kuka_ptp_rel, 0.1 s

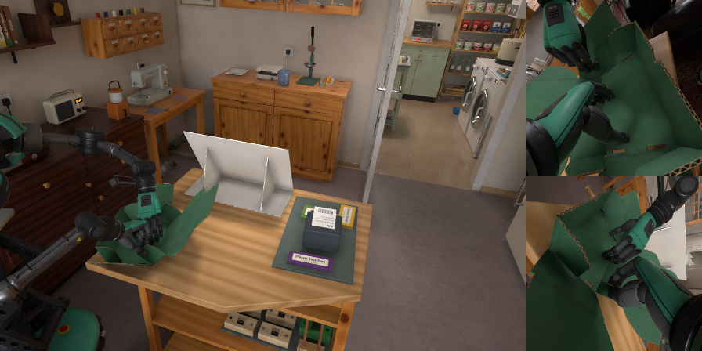R joints 54 45 -45 105 69 -61 -48, 558 -115 60, 47 -4 -88, 13 99 2, 0, tips 14 41 124, 24 53 125, 9 52 125, -10 43 56, -22 42 51. L joints 79 34 -76 85 94 -58 -44, 543 29 17, 11 0 -99, -8 100 0, 80, tips 15 1 125, 20 -94 125, 4 -94 125, -13 -95 122, -27 -94 107. Torso joints 230. Base. Camera 801 -950 791, 11 86 -49, 99 -11 3

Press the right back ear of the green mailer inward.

R: PTP_REL {A1 -0.91, A2 1.70, A3 -0.97, A4 2.78, A5 -3.87, A6 2.69, A7 2.57}
L: PTP_REL {A1 0.00, A2 -0.12, A3 0.07, A4 -0.33, A5 0.32, A6 -0.26, A7 -0.22}
L: GRIP(64.7)
